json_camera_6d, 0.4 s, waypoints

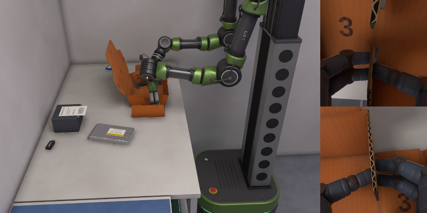R -112 -144 1832, -61 67 42, -2 -54 84, 0, tips 0 -5 126, 12 9 130, -12 9 131. L -20 -15 1632, 14 84 53, -2 -53 85, 0, tips 0 4 124, 12 -10 132, -12 -9 130. Base. Camera 892, -2 -84 -54
{"right": {"position": [-0.112, -0.144, 1.832], "rotation": [-0.791, -0.507, -0.342, -0.016, -0.542, 0.840], "gripper": 0.000, "thumb": [0.000, -0.005, 0.126], "index": [0.012, 0.009, 0.130], "middle": [-0.012, 0.009, 0.131]}, "left": {"position": [-0.020, -0.015, 1.632], "rotation": [-0.990, 0.132, 0.057, -0.023, -0.534, 0.845], "gripper": 0.000, "thumb": [0.000, 0.004, 0.124], "index": [0.012, -0.010, 0.132], "middle": [-0.012, -0.009, 0.130]}, "base": [0.000, 0.000, 0.000]}

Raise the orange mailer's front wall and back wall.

{"right": {"position": [-0.099, -0.127, 1.842], "rotation": [-0.806, -0.490, -0.331, -0.019, -0.538, 0.843], "gripper": 0.000, "thumb": [0.000, 0.007, 0.118], "index": [0.012, -0.005, 0.123], "middle": [-0.012, -0.004, 0.122]}, "left": {"position": [-0.030, 0.004, 1.644], "rotation": [-0.998, 0.067, 0.013, -0.025, -0.538, 0.842], "gripper": 0.000, "thumb": [0.000, -0.007, 0.118], "index": [0.012, 0.006, 0.121], "middle": [-0.012, 0.004, 0.123]}, "base": [0.000, 0.000, 0.000]}
